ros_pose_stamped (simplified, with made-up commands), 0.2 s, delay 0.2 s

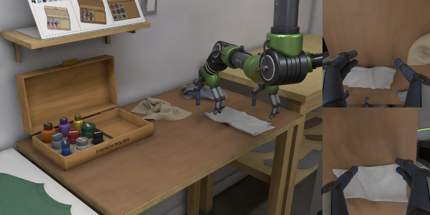R 338 -139 867, 14 -5 -99, -99 6 -15, 87, tips 0 -52 145, 12 50 147, -12 54 146. L 412 114 921, 0 -1 -100, 100 0 0, 85, tips 0 52 145, 12 -50 146, -12 -50 146. Base. Camera -589 1193 1527, 70 -60 -39, -64 -77 1
right_pose: {position: {x: 0.3376, y: -0.1386, z: 0.8671}, orientation: {x: -0.681, y: 0.728, z: -0.066, w: 0.036}}
right_gripper: {position: 0.0866}
right_thumb: {thumb_x: 0.0000, thumb_y: -0.0515, thumb_z: 0.1454}
right_index: {index_x: 0.0115, index_y: 0.0504, index_z: 0.1467}
right_middle: {middle_x: -0.0115, middle_y: 0.0539, middle_z: 0.1464}
left_pose: {position: {x: 0.4119, y: 0.1139, z: 0.9208}, orientation: {x: 0.707, y: 0.708, z: -0.002, w: 0.004}}
left_gripper: {position: 0.0848}
left_thumb: {thumb_x: 0.0000, thumb_y: 0.0515, thumb_z: 0.1454}
left_index: {index_x: 0.0115, index_y: -0.0503, index_z: 0.1462}
left_middle: {middle_x: -0.0115, middle_y: -0.0504, middle_z: 0.1463}
base: {forward: 0.0000, left: 0.0000, turn_left: 0.000}

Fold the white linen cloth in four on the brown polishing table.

right_pose: {position: {x: 0.3899, y: -0.1413, z: 0.8950}, orientation: {x: -0.704, y: 0.709, z: 0.028, w: 0.036}}
right_gripper: {position: 0.0856}
right_thumb: {thumb_x: 0.0000, thumb_y: -0.0512, thumb_z: 0.1454}
right_index: {index_x: 0.0115, index_y: 0.0508, index_z: 0.1467}
right_middle: {middle_x: -0.0115, middle_y: 0.0509, middle_z: 0.1464}
left_pose: {position: {x: 0.4121, y: 0.1144, z: 0.9206}, orientation: {x: 0.707, y: 0.708, z: -0.002, w: 0.004}}
left_gripper: {position: 0.0854}
left_thumb: {thumb_x: 0.0000, thumb_y: 0.0514, thumb_z: 0.1453}
left_middle: {middle_x: -0.0115, middle_y: -0.0508, middle_z: 0.1463}
base: {forward: 0.0000, left: -0.0002, turn_left: 0.000}
